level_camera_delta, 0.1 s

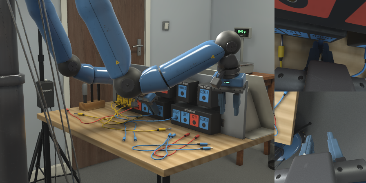R 296 287 1191, 12 97 23, 89 0 -45, 34. L 89 446 1824, 45 81 37, 63 0 -78, 11. Base. Camera 500, 0 19 98, 100 0 0

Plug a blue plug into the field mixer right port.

R502501501500500500500 L511498509501500498490
